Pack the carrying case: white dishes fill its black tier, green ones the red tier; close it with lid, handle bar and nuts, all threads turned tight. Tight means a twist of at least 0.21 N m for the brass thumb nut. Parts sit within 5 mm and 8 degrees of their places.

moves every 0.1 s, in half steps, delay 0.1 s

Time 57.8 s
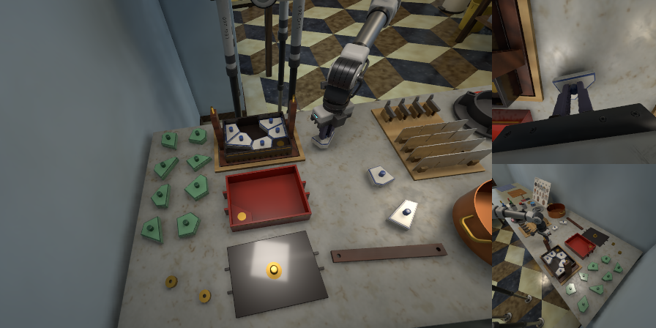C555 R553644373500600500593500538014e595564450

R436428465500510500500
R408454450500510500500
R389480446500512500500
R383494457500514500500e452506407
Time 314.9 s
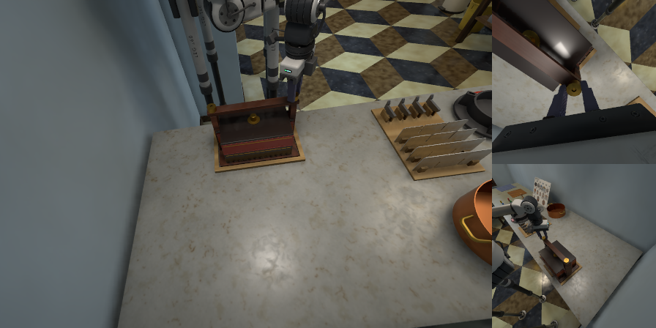C555 R525609381500600500560500580027e564562462

R500500500500618498500
R500500500500618498500
R500500500502620500500
R500500500502594500500
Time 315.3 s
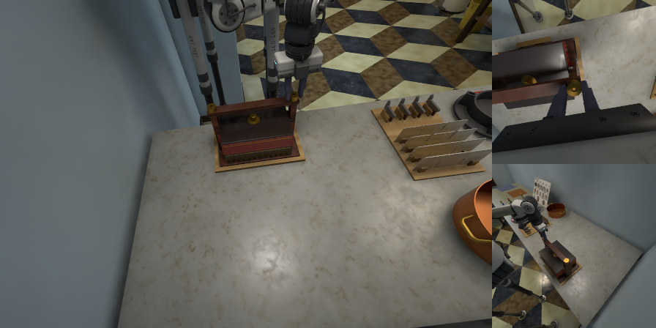C555 R525609381500600500600500505027e564564461

R500500500500548500500
hold
hold
hold
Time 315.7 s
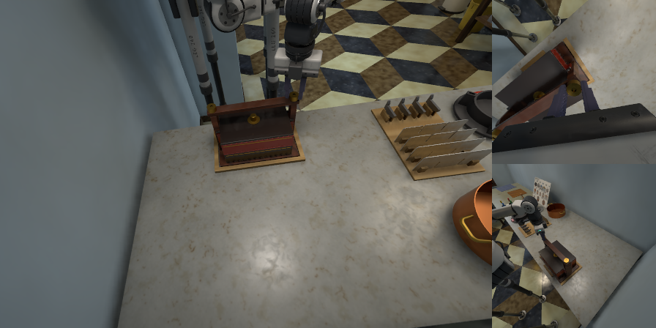C555 R525609381500600500596500473027e564567460

R500500500500500500510
hold
hold
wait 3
R500500500500472500500
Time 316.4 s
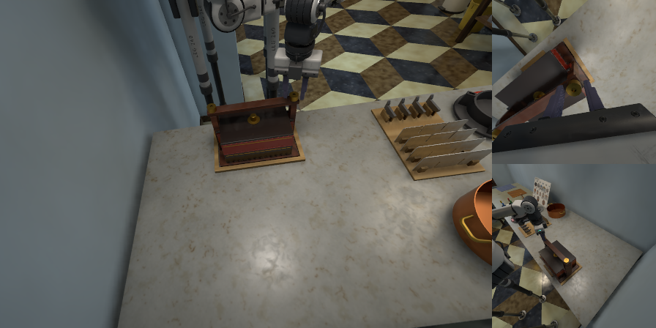C555 R525609381500600500596500473037e564567460

R500500500500426500500
R500500500500394500500
R500500500500384500500
R500500500500380500500
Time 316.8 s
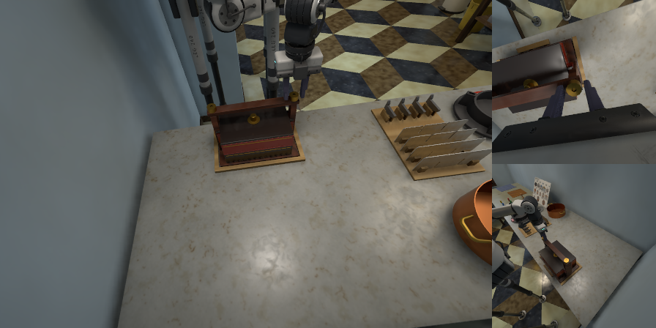C555 R525609381500600500600500508037e564564461

R500500500500380500500
R500500500498380500500
R500500500498380500500
R500500500500382500500e491456506
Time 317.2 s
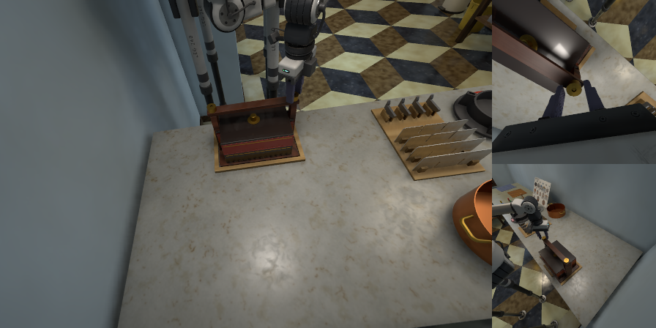C555 R525609381500600500548500588037e563557462

R500500500500382500500
R500500500500380500500
R500500500498380502500
R500500500498382500500
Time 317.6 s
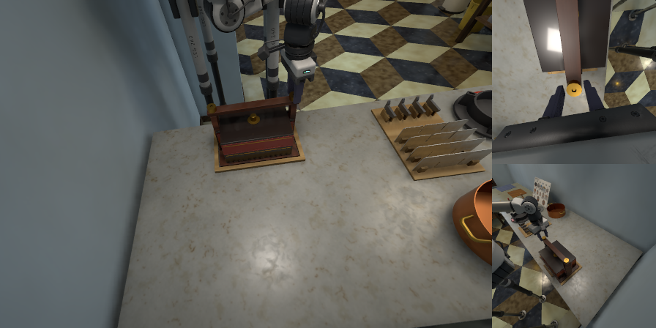C555 R525609381500600501464499593037e561547463

R500500500500382500500
R500500500500380500500e492474500
R500500500500380500500e498492500
R500500500498382500500e497494503
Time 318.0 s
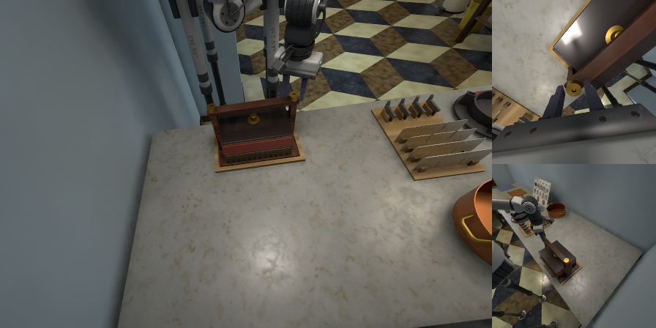C555 R525609381500600501405500531037e558540464

R500500500498382500500e500504502
R500500500500380500500e498494500
R500500500500380500500e502504498
R500500500500380500500e498496498
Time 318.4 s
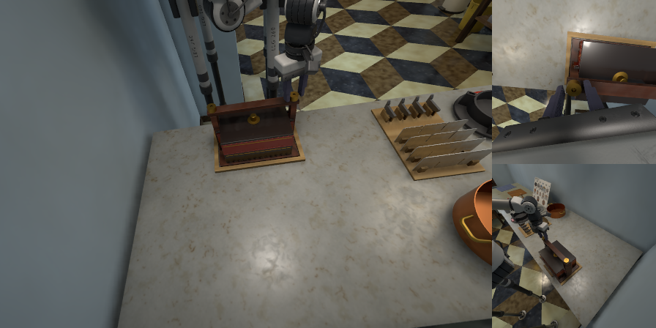C555 R525609381500600500415500447037e558539464

R500500500500382500500e502504500
R500500500500382500500e500500500
R500500498500380500500e504508499
R500500500500406500463e504512499
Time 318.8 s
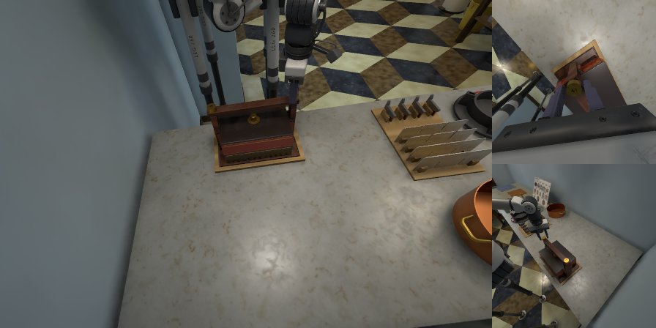C555 R525609381500600500486500401037e558540464

R500500500500454500500
hold
hold
R500500500500500500500
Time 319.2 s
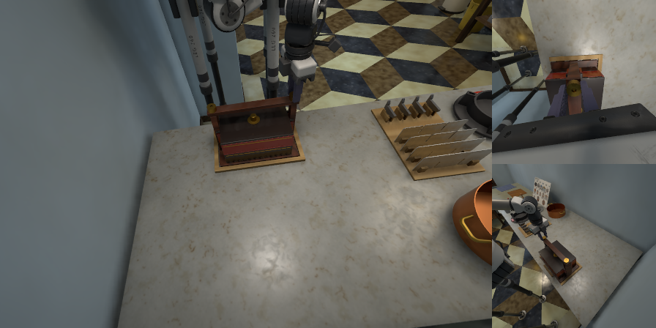C555 R525609381500600500529500404026e559541464

hold
R500500500500526500500
R500500500500570500500
R500500500500602500500
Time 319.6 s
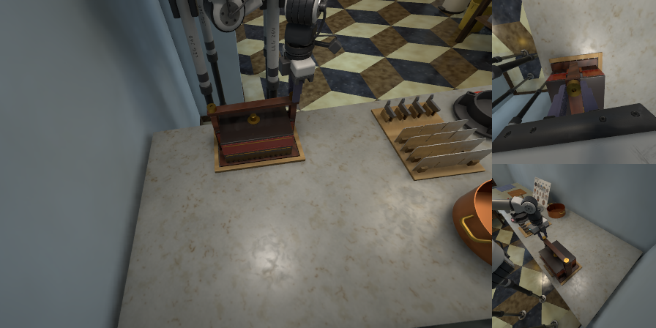C555 R525609381500600500515500401025e559542464

R500500500500612500500
R500500500500614500500e511542495
R500500500500614500500
R500500500500614500500
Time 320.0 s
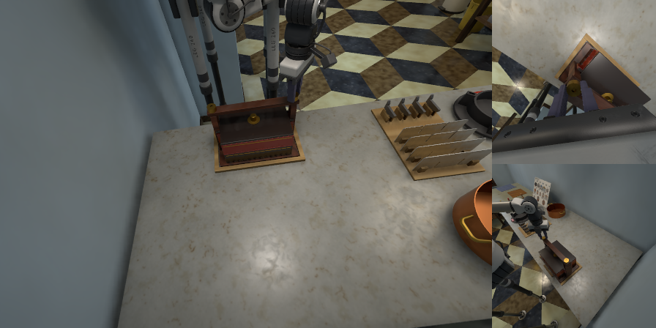C555 R525609381500600500438500422025e561550464

R500500500500614500500
R500500500500614500500
R500500500500614500500
R500500500500614500500e506540490
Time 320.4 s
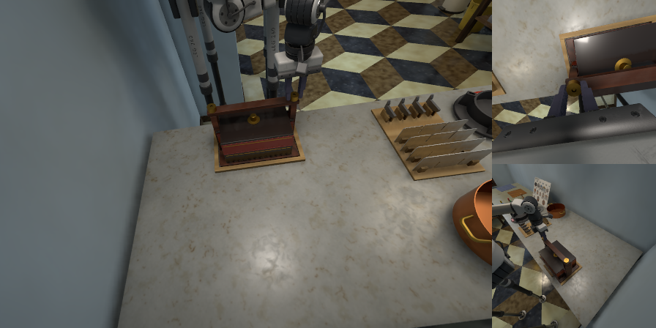C555 R525609381500600501400500494025e563557463

R500500500500614500500
R500500500500614500500e500498502
R500500500500614500500
R500500500500614500500
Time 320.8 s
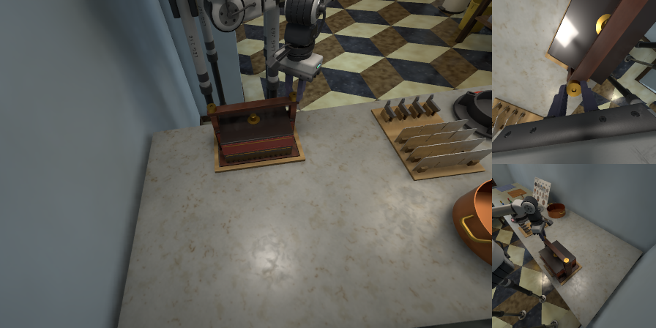C555 R525609381500600501422499562025e564562462

R500500500500614500500e498492502
R500500500500616500500e497480505
R500500500500618500500
R500500500500618500500e502512498
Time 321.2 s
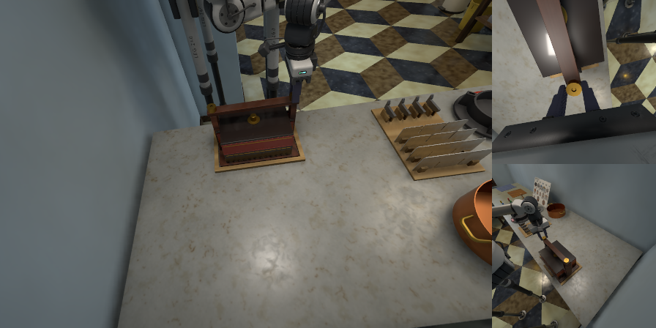C555 R525609381500600501503499600028e563561462

R500500500500616500500e501494504
R500500500500616500500
R500500500500616500500
R500500500500592500500
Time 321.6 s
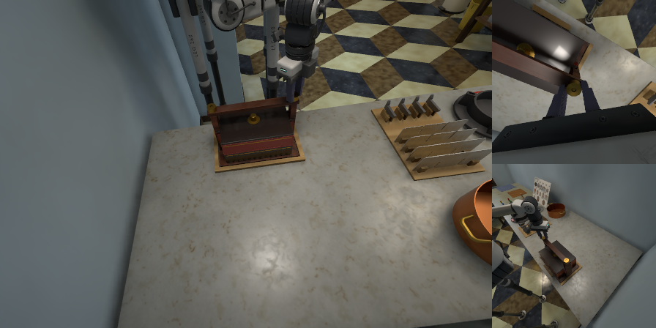C555 R525609381500600500577500564028e564562462

R500500500500546500500
hold
R500500500500502500500
hold
R500500500500518500500e497476505
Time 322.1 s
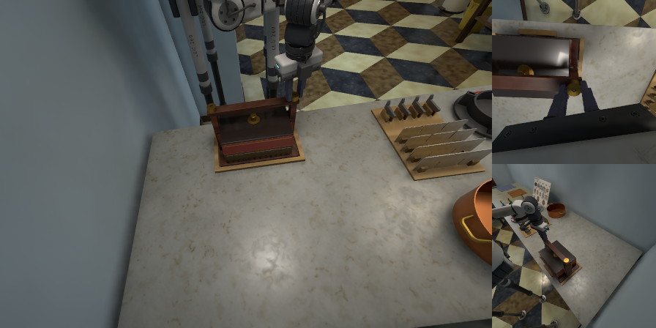C555 R525609381500600500592500538025e564565461

R500500500500546500500e495464507
R500500502500552500500
R500500500500530500500
R500500500
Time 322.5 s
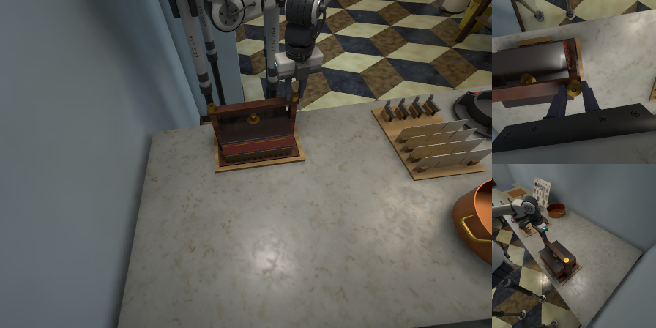C555 R525609381499600500599500516028e563561462

R500500500500504498500
hold
R500500500500502500500
R500500500500502500513
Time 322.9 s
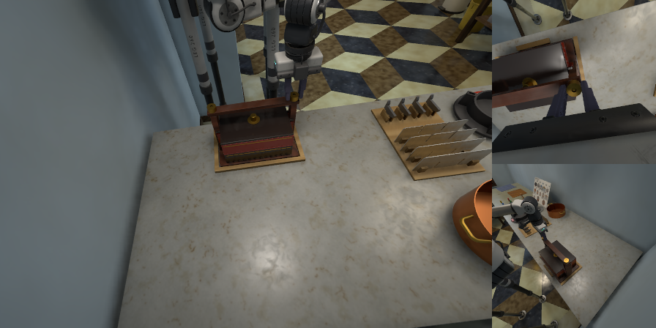C555 R525609381500600500599500512027e563562462

hold
hold
hold
hold
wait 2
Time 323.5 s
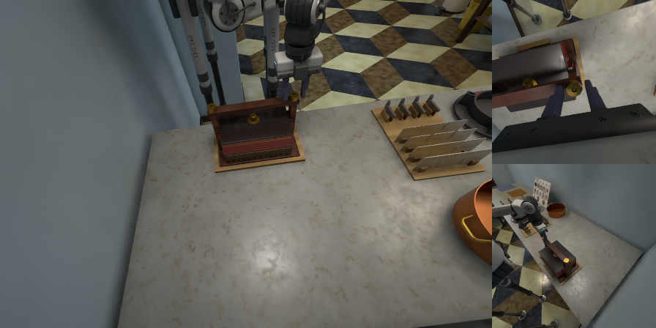C555 R525609381500600500599500511040e563562462

hold
R500472500
R500444500500500500540
R500426500500500500540
R502424500500500500540
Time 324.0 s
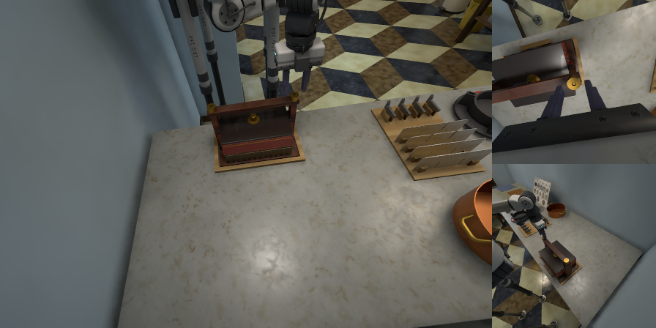C555 R525601381500600500599500511040e563559461

R503436495500500500540
R505454493502500500540e493456495
R503476495502500500540e492462502
R502492498500500500540
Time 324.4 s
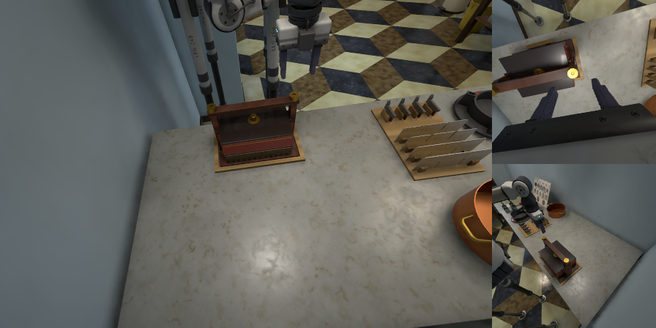C555 R526589380500600500599500511073e562551460

R502500500500500500531
R502500500
R500500500
hold
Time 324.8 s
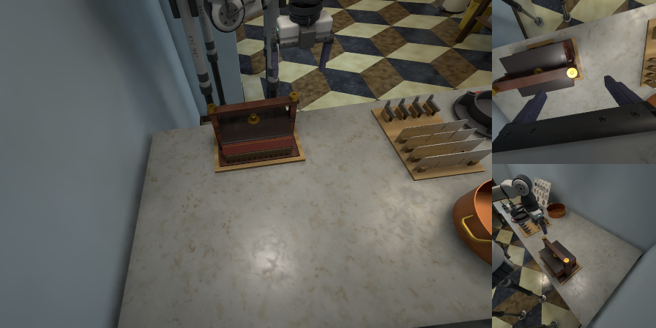C555 R526589380500600501599500511110e562548460

hold
hold
hold
hold
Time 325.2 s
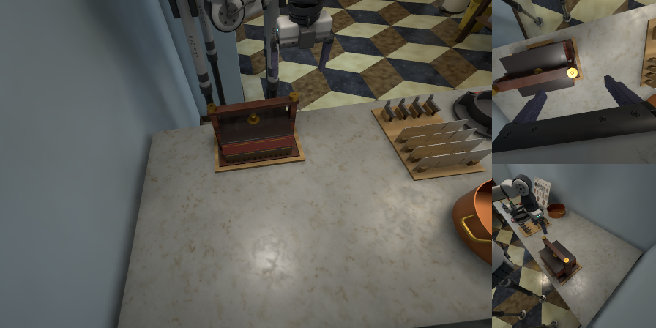C555 R526589380500600501599500511110e562548460

hold
hold
hold
hold
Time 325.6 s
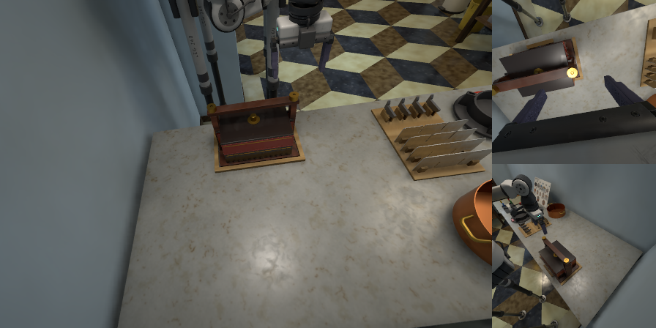C555 R526589380500600501599500511110e562548460

done
